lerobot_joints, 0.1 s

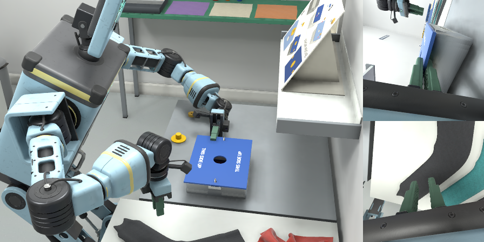R joints 126 73 -97 133 -89 88 30, 375 -313 113, 0 0 -100, 49 -87 0, 20. L joints 86 47 -84 86 -7 54 -24, 499 94 73, -6 -100 0, 0 0 -100, 5. Torso joints 385. Base. Camera 597 -1306 1041, -13 84 -53, 99 13 -2
{"right_j1.pos": 125.8, "right_j2.pos": 73.2, "right_j3.pos": -97.0, "right_j4.pos": 132.8, "right_j5.pos": -88.7, "right_j6.pos": 88.5, "right_j7.pos": 29.9, "right_grip.pos": 18, "left_j1.pos": 85.8, "left_j2.pos": 46.7, "left_j3.pos": -84.0, "left_j4.pos": 86.4, "left_j5.pos": -7.0, "left_j6.pos": 53.8, "left_j7.pos": -23.7, "left_grip.pos": 4, "t1.pos": 385.3, "forward.pos": 0.0, "left.pos": 0.0, "turn_left.pos": 0.0}

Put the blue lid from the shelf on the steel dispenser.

{"right_j1.pos": 125.8, "right_j2.pos": 73.2, "right_j3.pos": -97.0, "right_j4.pos": 132.8, "right_j5.pos": -88.7, "right_j6.pos": 88.5, "right_j7.pos": 29.9, "right_grip.pos": 18, "left_j1.pos": 85.2, "left_j2.pos": 46.4, "left_j3.pos": -83.6, "left_j4.pos": 85.9, "left_j5.pos": -6.6, "left_j6.pos": 54.3, "left_j7.pos": -24.5, "left_grip.pos": 0, "t1.pos": 385.3, "forward.pos": 0.2, "left.pos": 0.2, "turn_left.pos": 0.0}
